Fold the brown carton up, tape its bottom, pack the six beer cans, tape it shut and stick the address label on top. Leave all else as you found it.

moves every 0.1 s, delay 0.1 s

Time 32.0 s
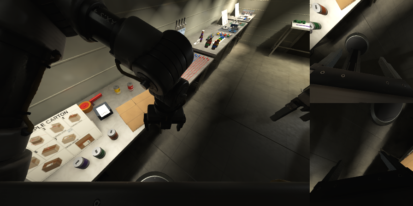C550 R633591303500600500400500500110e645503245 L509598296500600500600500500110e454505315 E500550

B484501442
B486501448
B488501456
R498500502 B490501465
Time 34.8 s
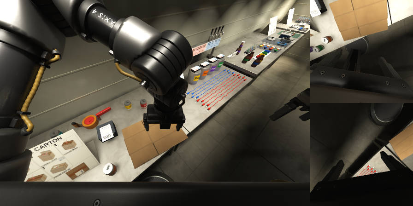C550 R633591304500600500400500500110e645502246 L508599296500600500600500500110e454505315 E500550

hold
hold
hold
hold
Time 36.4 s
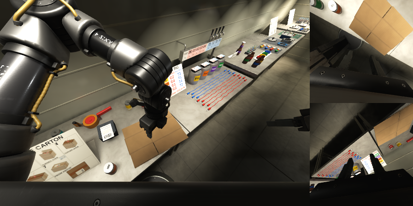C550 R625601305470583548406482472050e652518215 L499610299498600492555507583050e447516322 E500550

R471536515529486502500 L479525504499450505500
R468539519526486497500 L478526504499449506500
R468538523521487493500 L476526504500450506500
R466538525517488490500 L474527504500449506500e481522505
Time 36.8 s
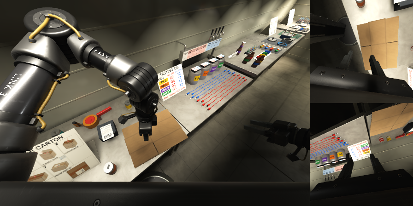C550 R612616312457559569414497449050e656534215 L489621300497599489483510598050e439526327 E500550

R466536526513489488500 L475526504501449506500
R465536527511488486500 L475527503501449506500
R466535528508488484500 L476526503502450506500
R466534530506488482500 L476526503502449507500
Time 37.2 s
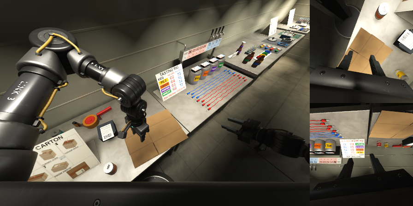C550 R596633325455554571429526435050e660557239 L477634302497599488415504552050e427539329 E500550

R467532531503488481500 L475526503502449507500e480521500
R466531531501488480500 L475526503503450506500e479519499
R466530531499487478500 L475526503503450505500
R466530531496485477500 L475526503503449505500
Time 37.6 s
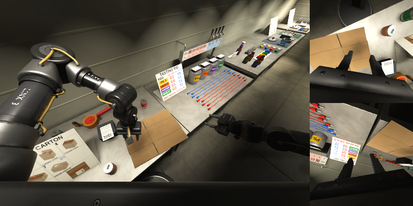C550 R583646337458563565449544426050e657569254 L468644303497599488401495489050e420546329 E500550

R467530532494483477500e469517568 L475526503503449505500
R467529531491482476500e459511575 L475527503504449505500
R467529531488481475500e448506579 L475527503504449504500
R469528529486479475500e437500578 L476527503504450503500
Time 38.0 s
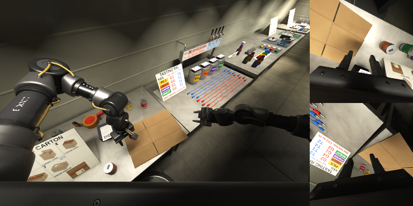C550 R567660352470584545492545411050e638579290 L456657304498600492444492418050e406559325 E500550

R471527526483478476500 L476528504504449502500
R475526521481478478500 L478529503505450502500
R480525516481479480500 L481530503505451501500e478523487
R486523511482482484500 L485530502504457500500
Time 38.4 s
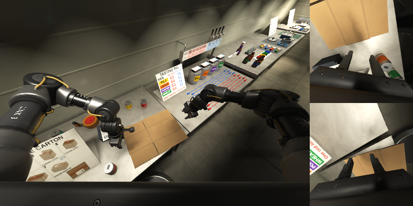C550 R556672362490598514534517407050e606578317 L447670306499600497515497401050e396570320 E500550

R492518505487489490500 L490525501503470500500
R496513501493494495500 L496518500502483500500
R500509500497497498500 L500510500501492500500
R501505500499499499500 L501505500500496500500
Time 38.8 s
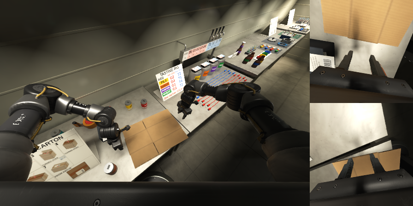C550 R554678364499600500546501411050e589579323 L444678306500600500545500411050e393577316 E500550

hold
hold
hold
hold
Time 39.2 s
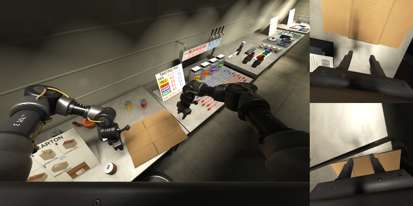C550 R554678364500600500546500411050e588580323 L444679306500600500546500411050e392577316 E500550

B502500500
B508500500
B514500500
R500502502 L500501502500500500500 B513500498
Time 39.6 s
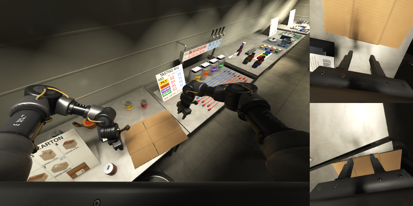C550 R553678364500600501546501411050e588580324 L444678307500600500546500411050e392577317 E500550

hold
hold
hold
hold
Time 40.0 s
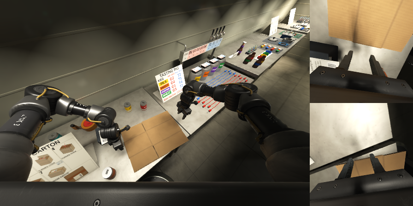C550 R554679364500600500546500411050e588580324 L444678306500600500546500411050e392577316 E500550

hold
hold
hold
hold
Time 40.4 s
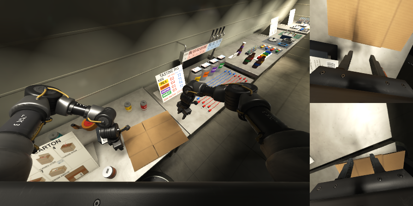C550 R554679363500600500546500411050e589580323 L444679306500600500546500411050e393577315 E500550

hold
hold
R499513494 L501513497
R497527489 L503527493
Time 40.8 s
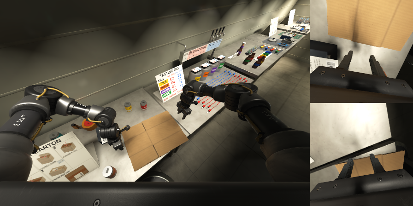C550 R554680363500600500546500411050e588581323 L444681306500600500546500411050e393579316 E500550

R496535485 L505535490
R496535484 L505536490
R498529489 L503529493
R499520496 L501520497
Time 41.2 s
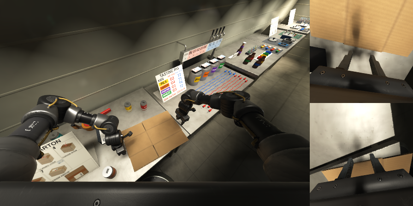C550 R552693357500600500546500411050e587588321 L446694302500600500546500411050e395588313 E500550

R498511499 L503510501e505505500
R495504498 L505503503
R494500497 L506500504
R495499496 L506499503
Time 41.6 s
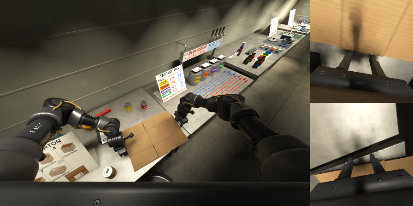C550 R551698356500600500546500411050e584592319 L447698303500600500546500411050e397592313 E500550

R496497497 L505499502
R493494497 L506499503
R491489496 L508499504
R489486495 L509499505
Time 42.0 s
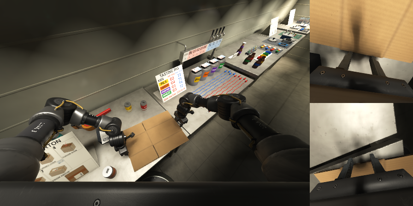C550 R551696356501600501546500411050e585592320 L448698303498600499546500411050e399592314 E500550

R486483495 L510499505
R484481494 L511499506
R483478493
R482476492 L510498505
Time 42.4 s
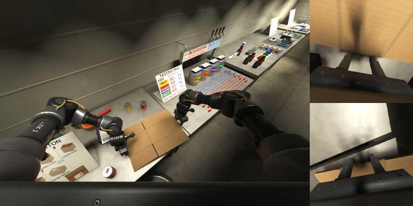C550 R549688355503600502545500411050e587588321 L448698303497600498546500411050e400592314 E500550

R480473491 L509498505
R478470490 L508497504
R476471489e498483506 L507496504
R475473488 L506494503
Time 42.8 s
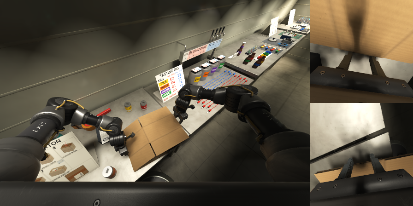C550 R544674353502600501546500411050e589579324 L448697303497600499546500411050e399592314 E500550

R475478488e493485506 L505490503502500496500
R477483489e492484506 L505486503503500495500
R479488490e491488505 L505480504503500494500
R482492491e492489504 L506476504503500493500
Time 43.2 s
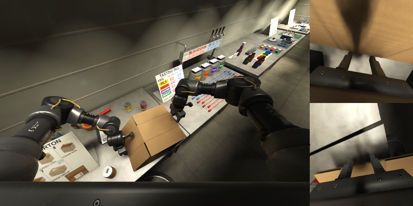C550 R537666349501600501546500411050e587573326 L448693303501600501546500411050e397590314 E500550

R484493492e491489504 L507473504504500493500
R486493493e490491504 L507472504504500492500
R486493493 L508471504504500492500
R486493492 L510471504505500491500
